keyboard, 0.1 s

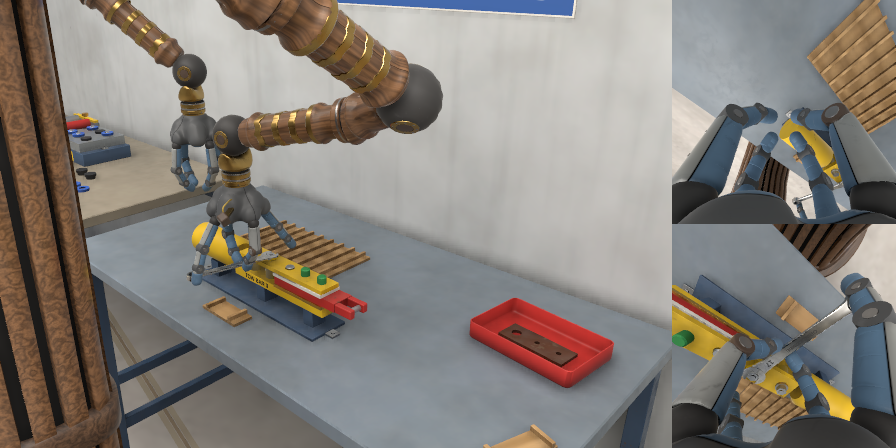R -206 606 1251, 1 100 1, -62 0 78, 12, tips 0 -16 178, 116 -13 176, 1 15 178, -129 0 171. L -353 528 1556, 0 100 0, 69 0 72, 34, tips 0 27 179, 27 0 179, 0 -27 179, -26 0 179. Base. Camera 735, 0 38 92, 100 0 0

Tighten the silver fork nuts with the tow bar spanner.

R> e1 x11
